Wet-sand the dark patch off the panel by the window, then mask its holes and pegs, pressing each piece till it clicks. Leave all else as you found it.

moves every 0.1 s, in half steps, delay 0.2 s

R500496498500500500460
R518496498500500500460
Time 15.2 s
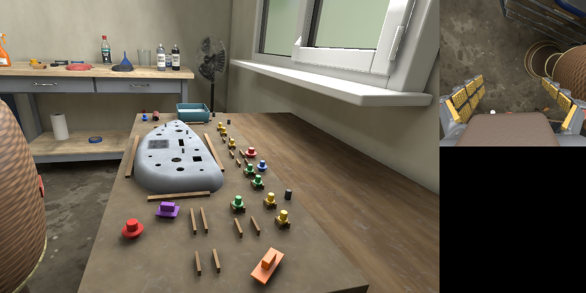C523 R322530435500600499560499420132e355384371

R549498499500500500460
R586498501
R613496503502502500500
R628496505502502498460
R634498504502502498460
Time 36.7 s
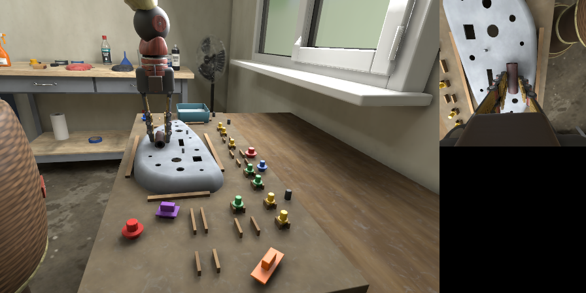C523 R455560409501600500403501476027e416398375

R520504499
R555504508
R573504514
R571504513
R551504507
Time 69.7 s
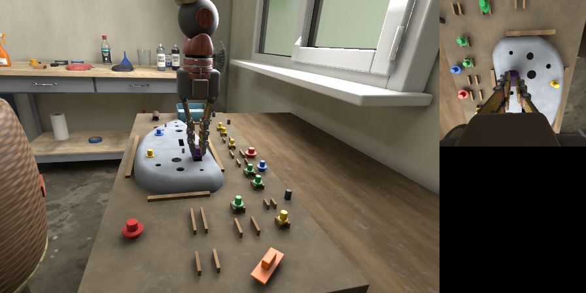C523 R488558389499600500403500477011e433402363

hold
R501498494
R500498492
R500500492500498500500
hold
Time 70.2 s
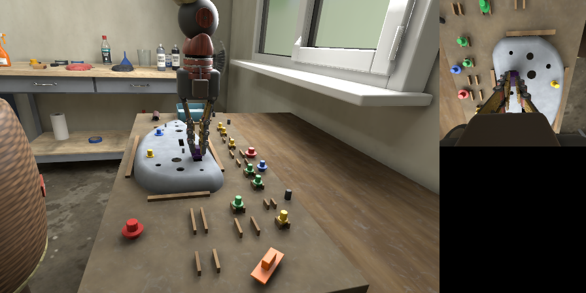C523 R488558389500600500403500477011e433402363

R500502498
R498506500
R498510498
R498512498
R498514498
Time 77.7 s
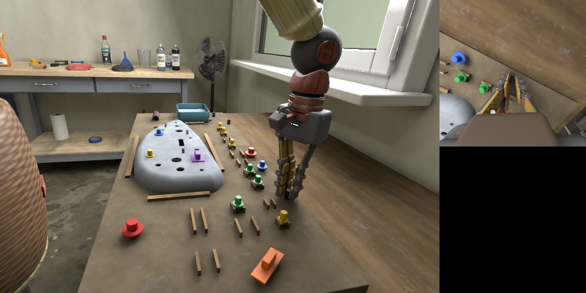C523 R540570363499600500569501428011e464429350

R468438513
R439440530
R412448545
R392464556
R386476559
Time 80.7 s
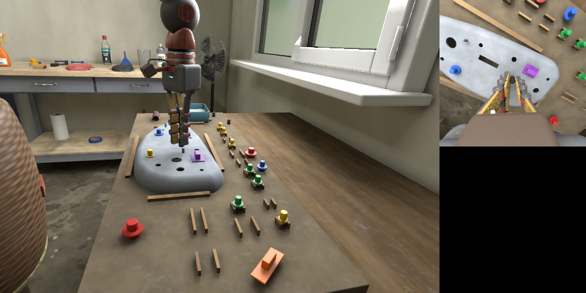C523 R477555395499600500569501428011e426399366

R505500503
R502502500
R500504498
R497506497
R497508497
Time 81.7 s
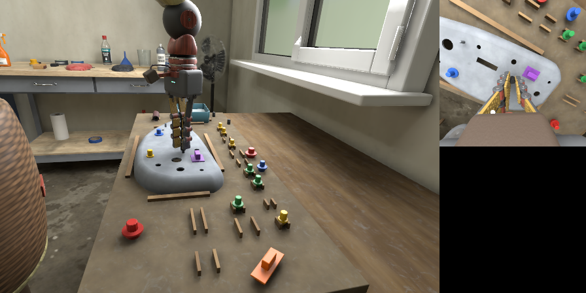C523 R478558396499600500569501428011e428401367

R498502498
R498506498
R497514497
R495518497
R493522495
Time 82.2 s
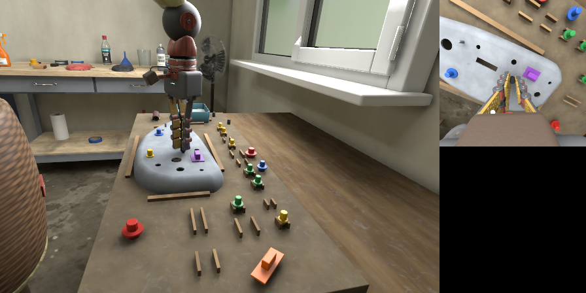C523 R478560396499600500569500428011e429402368

R490528494
R488536492
R488542492
hold
hold
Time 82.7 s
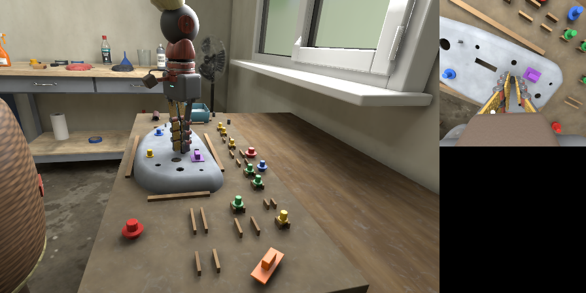C523 R478560396501600501569500428011e430403368

hold
hold
R492520494
R495504497498500502513
R497498497
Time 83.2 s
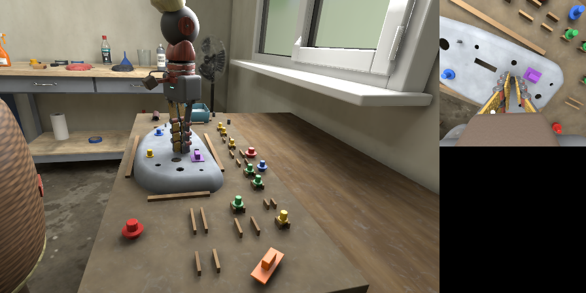C523 R478561396500600500569500428011e430403368

R498496498
hold
hold
hold
hold
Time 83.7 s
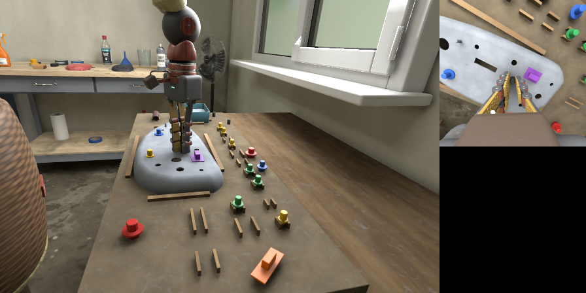C523 R478561396499600500569500428020e430403368

R500496498
hold
hold
R500478498
R501462496
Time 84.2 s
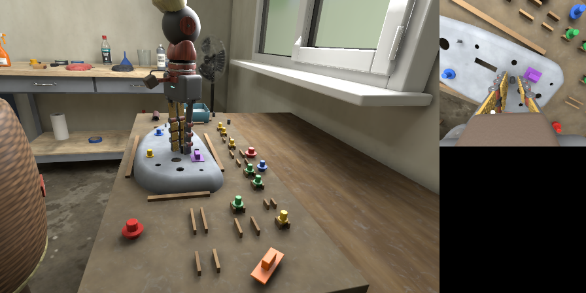C523 R478561396499600500569500428024e429403368

R518458488502506500500
R538474477500514502500
R568488466500522502500
R589496457500528500500
R601498448500532500500
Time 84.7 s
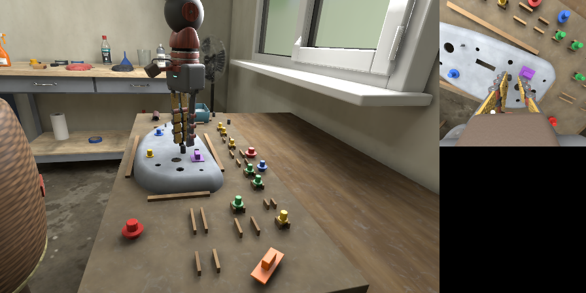C523 R483554393499600500565501424024e430401364

R602498446500534500500
R604500445500534498500
R603502448500534498500
R594510452498530498500
R583518458498526498500
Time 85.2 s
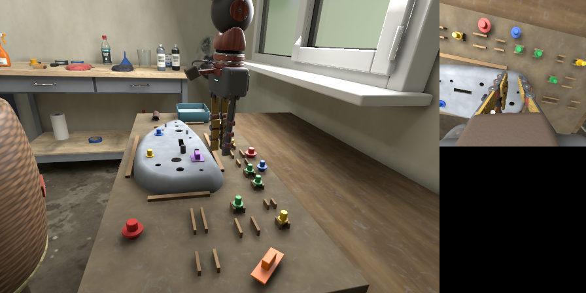C523 R509555381498600501541502409024e444408358

R555528473500518498500
R531528485500512498500
R509518494
hold
hold
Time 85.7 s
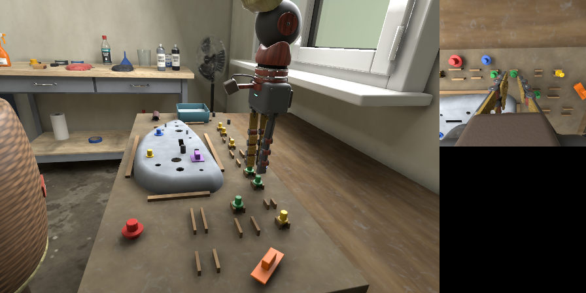C523 R525561373498600501523501403024e454417355

hold
R498498500
hold
hold
hold
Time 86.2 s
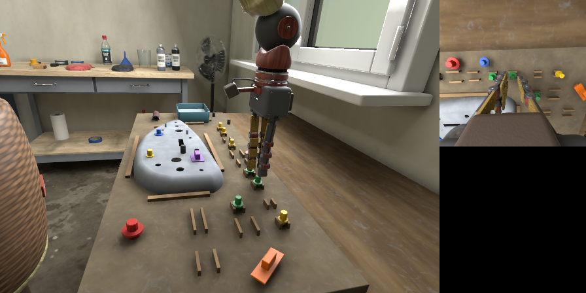C523 R525561373499600501524501403024e454417355

hold
hold
R496496501
hold
hold
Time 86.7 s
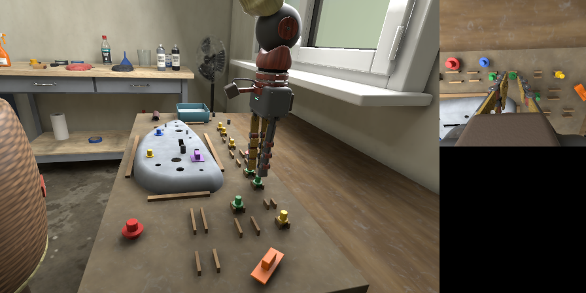C523 R525561373499600500524501403024e454417355

R496506501
R496516501
R496524501
R498522500500500498476
R498516498
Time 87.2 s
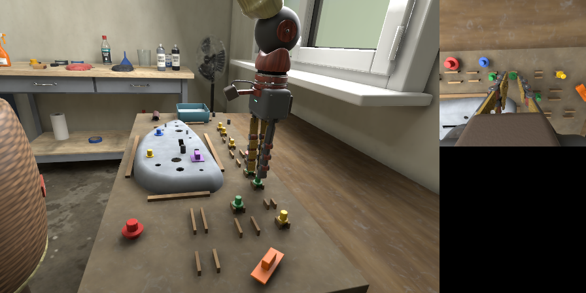C523 R525564373498600500524501403024e455419355

R496506501
R498500500
hold
hold
hold
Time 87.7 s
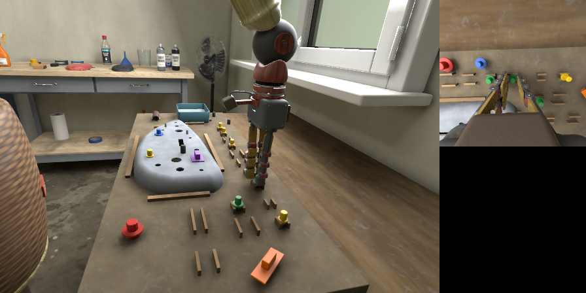C523 R525568373499600500524500403015e456421356

hold
hold
hold
R496482501
R494468501
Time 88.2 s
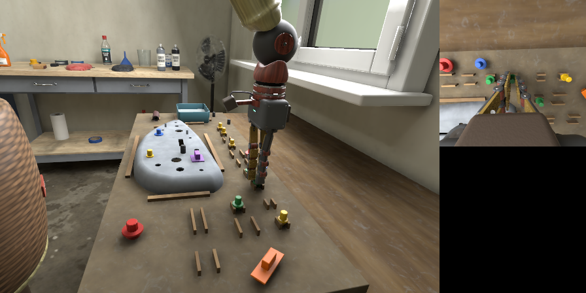C523 R525568373499600500524500403010e456421356

R486452509
R466446522
R438450543
R411462561
R392480576500500502500
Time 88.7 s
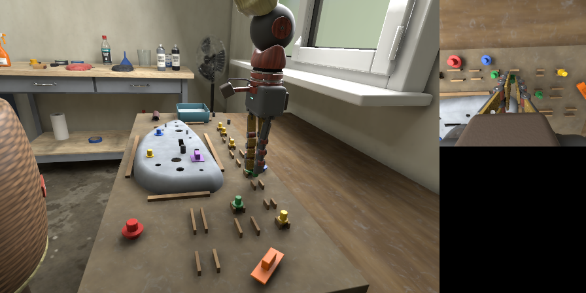C523 R521558376500600500524500403010e448412357

R389490581
R391498578
R400500572
R420506555
R445508537
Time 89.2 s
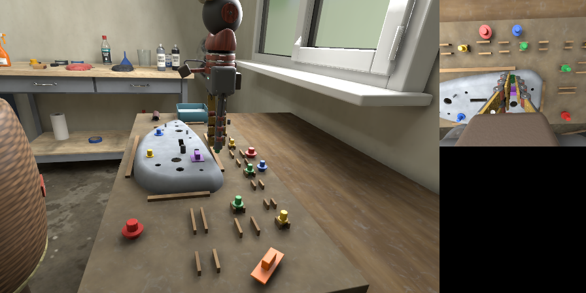C523 R495555395500600500524500403010e434404367

R471508519
hold
hold
hold
hold
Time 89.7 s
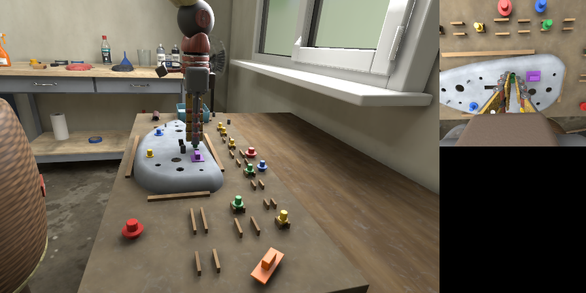C523 R485557402499600500524500403010e431403370

hold
hold
R501498496
hold
hold
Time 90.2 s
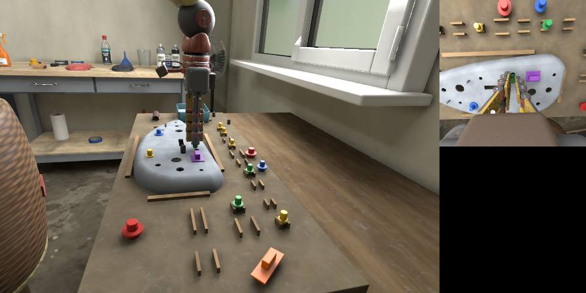C523 R485557402499600500524500403010e431403370

hold
hold
hold
hold
R502498500
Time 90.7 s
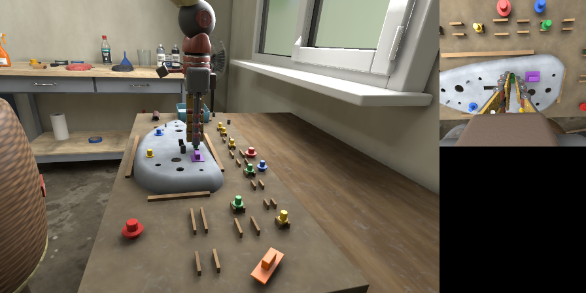C523 R485557402499600500524500403010e431403370

R504502501
R502506500
R500510498
R500512498
R500514498
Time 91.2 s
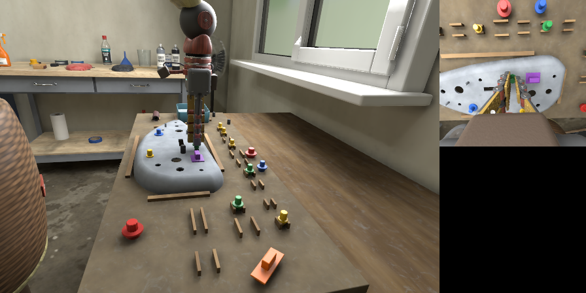C523 R486558402499600500524500403010e433405370

R495518497
R495526497
R493534495
R490540494
R488546492
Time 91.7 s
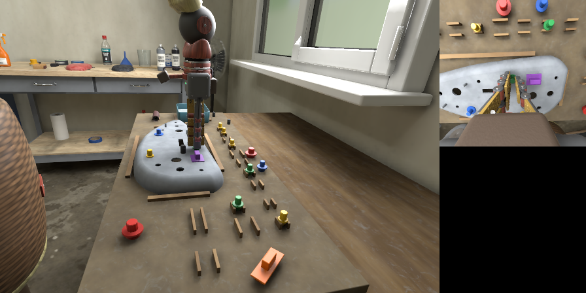C523 R486560402500600500524501403010e434406371

R486546493
R486542491
hold
hold
R490522494
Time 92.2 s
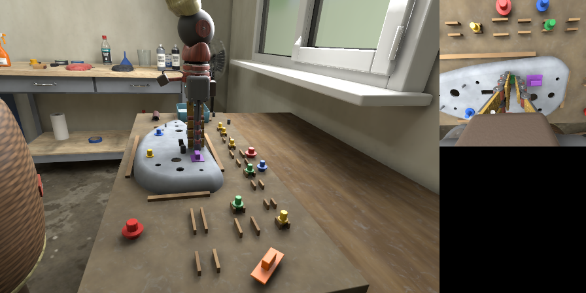C523 R486562402501600501524501403010e434407371

R495506497499500504513
R498498498
R498496498
hold
hold
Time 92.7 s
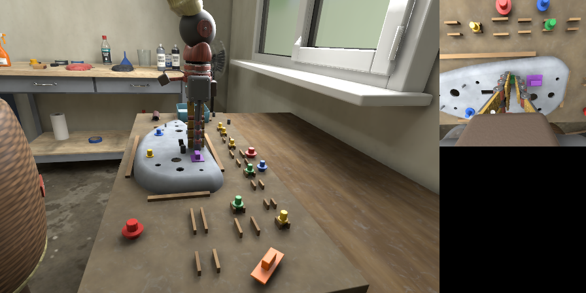C523 R486562402499600500524500403010e434407371

hold
hold
hold
hold
hold
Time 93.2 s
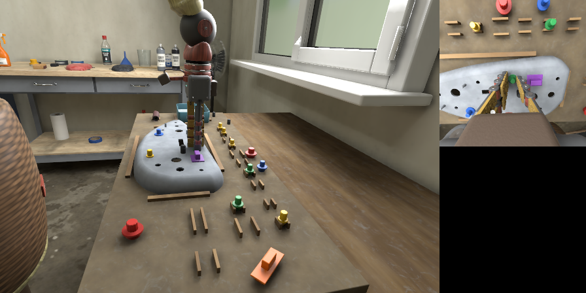C523 R486561402499600500524500403022e434406371

R500480498
R501466494
R509462477502496498500
R516474453500490500500
R530486423500482500500
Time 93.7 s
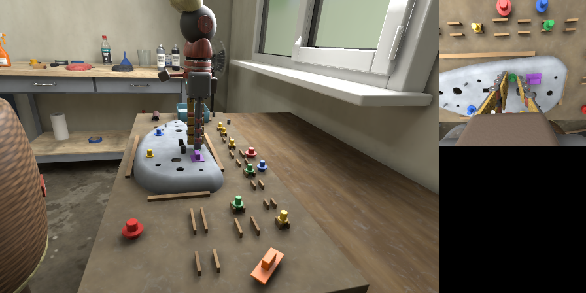C523 R486557401499600500524501403023e432403369

R540494405500478500500
R544498389500476500500
R545498385498474500500
R545498385498472500500
R545498385498472498500
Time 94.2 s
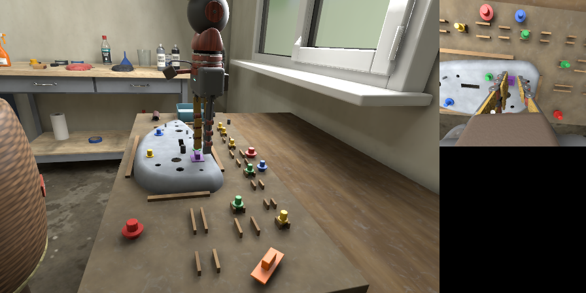C523 R495555380499600501540502408023e436402356

R545496385498474498500
R545496385498474498500
R545498385498474498500
R546500387498472498500
R546502387498472498500
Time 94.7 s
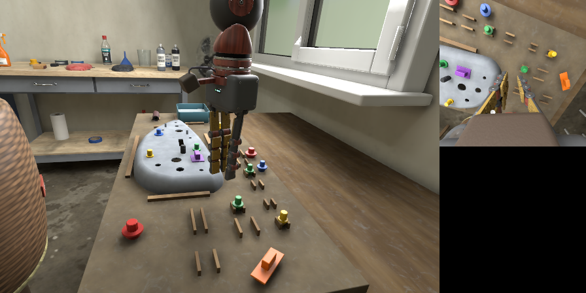C523 R507555352499600501561502421023e443405342

R544506389498474498500
R542512396498476498500
R536516408498478498500
R526524433498484498500
R515526460498490498500
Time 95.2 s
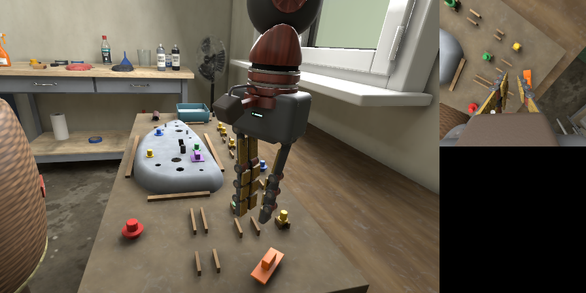C523 R519558324499600501577502436023e450411328

R505518485
hold
hold
R496496501500500500500
hold
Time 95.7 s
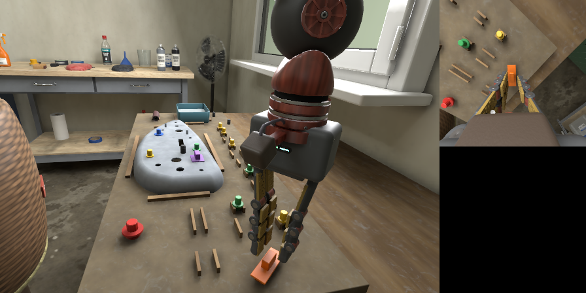C523 R522562317499600500581501441023e452415325

hold
hold
hold
R498496500
hold
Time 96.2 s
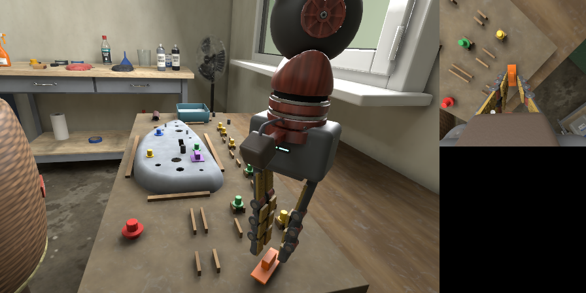C523 R522562316499600500581501441023e453415325

R498496502
hold
hold
R496496501
hold
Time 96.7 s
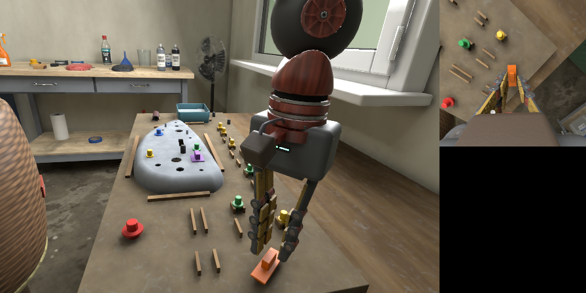C523 R522562317499600500581501441023e453415325

hold
R496506501
R494518501
R494524501
R496522501500500500477
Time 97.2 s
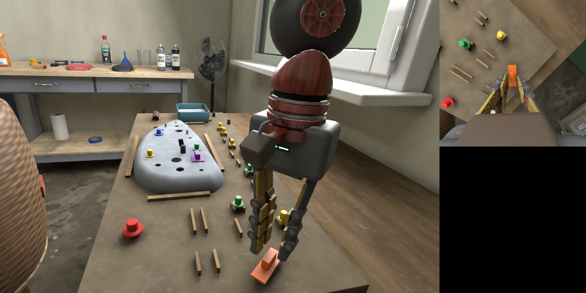C523 R522563317499600500581501441023e453416325

R498514500
R496508499
R498500498
hold
hold
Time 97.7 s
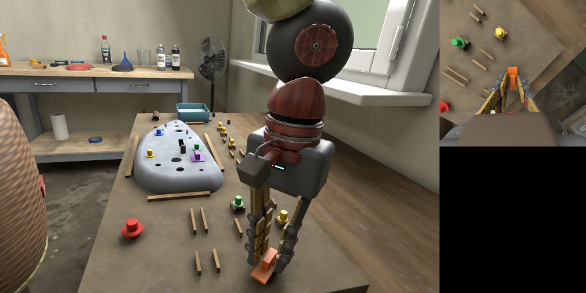C523 R522568317498600500581501441023e455419325

hold
hold
hold
hold
R498480500
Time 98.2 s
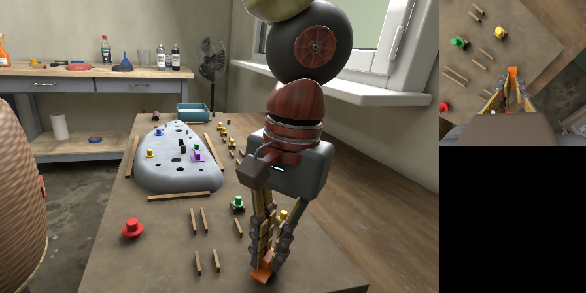C523 R522569317499600500581501441011e455419325

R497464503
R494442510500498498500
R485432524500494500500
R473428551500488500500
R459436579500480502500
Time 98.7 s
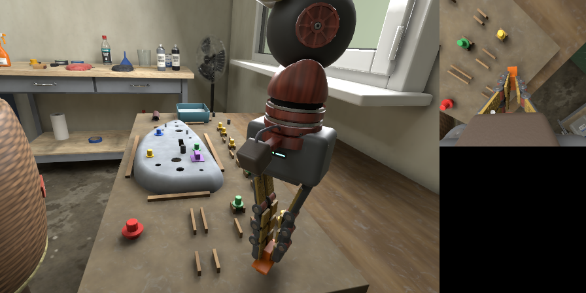C523 R521561318500600500582500442011e450412326

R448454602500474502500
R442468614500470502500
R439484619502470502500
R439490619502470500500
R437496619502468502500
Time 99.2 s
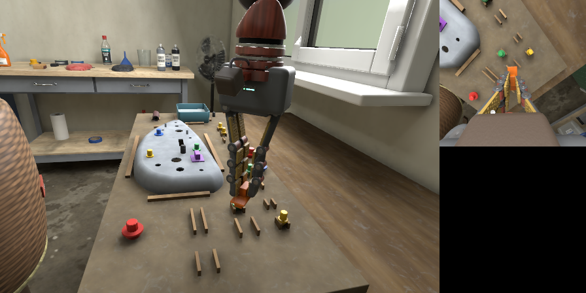C523 R510549340499600499591501459012e439401339

R438498621502468502500
R439498621502468502500
R439498621502470500500
R438498621502470500500
R438498621502470502500
